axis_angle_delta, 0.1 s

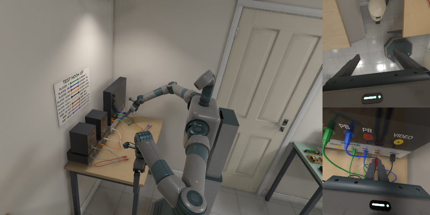R 720 -571 863, 55 0 -83, 0 -100 0, 10. L 332 420 1116, 0 0 -100, 0 -100 0, 128. Base. Camera 209 1126 1918, 8 -88 -46, -98 -16 13

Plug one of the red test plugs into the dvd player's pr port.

right position: 0.1 0.1 -0.1; rotation: 0.74 0.44 0.50 0.1; gripper: 0.0
left position: 0.0 0.0 0.0
base: 0.0 0.0 0.0
